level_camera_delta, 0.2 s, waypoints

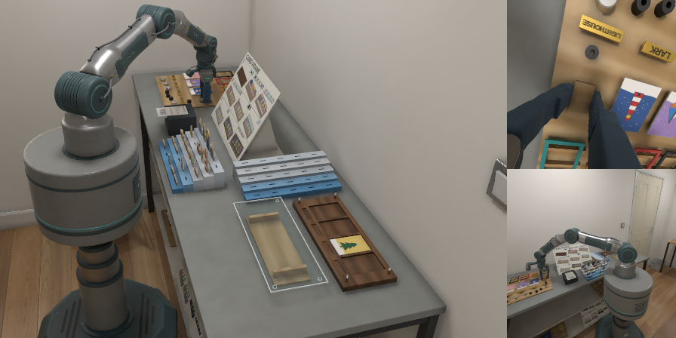R -183 953 2155, -4 99 12, -26 -13 96, 31. Base. Camera 974, 2 52 85, 100 -3 0

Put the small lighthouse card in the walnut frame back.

R499503495500500500494 B500500500
